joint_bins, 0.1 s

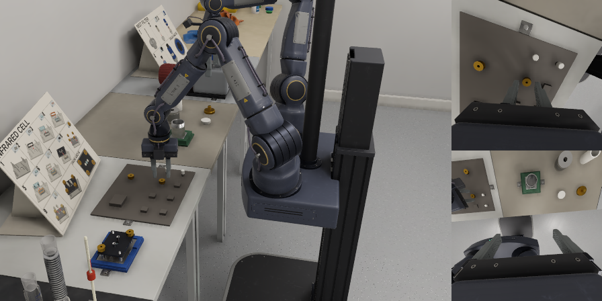R joints -26 -1 -1 105 -18 86 28, 329 -175 314, 0 0 -100, 0 -100 0, 110. L joints -44 50 -40 107 16 37 103, 437 107 39, 0 0 -100, -98 -22 0, 33. Torso joints 481. Base. Camera -25 1389 900, 17 -85 -50, -98 -20 1

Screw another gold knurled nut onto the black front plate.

128 128 128 128 128 128 128 255 130 129 129 128 129 126 127 76 128 128 128 128
